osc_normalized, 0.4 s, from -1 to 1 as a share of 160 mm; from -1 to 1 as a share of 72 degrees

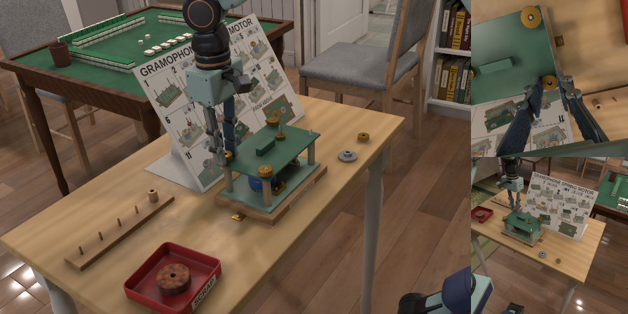R 551 -27 125, 0 -1 -100, 26 96 -1, 25. Camera 189 698 611, 36 -77 -53, -92 -37 -10

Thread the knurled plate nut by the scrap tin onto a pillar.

[0.000, 0.000, 0.031, 0.000, 0.000, 0.000, 0.76]
